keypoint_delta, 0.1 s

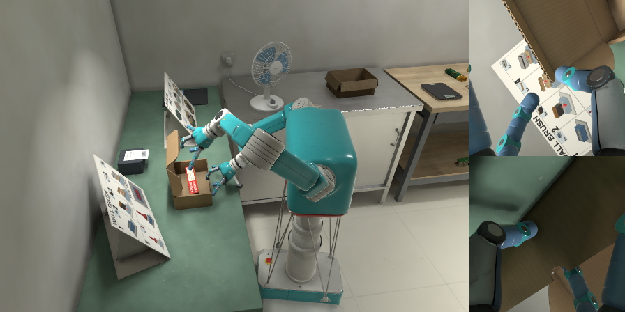R -126 1000 1136, -79 61 -6, -61 -80 -3, 32, tips 0 -22 123, 92 0 112, 0 24 124, -96 0 108. L -198 746 1043, -73 66 19, 68 65 33, 27, tips 0 20 123, 96 0 109, 0 -20 123, -94 0 110. Base. Camera 1045, -1 60 80, 100 2 0

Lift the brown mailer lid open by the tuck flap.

R522500485498497508503505511t500500500i504500496m500496499r501500500 L516499512505505492510514491t500501499i500500501m500500500r497500497 B500500500
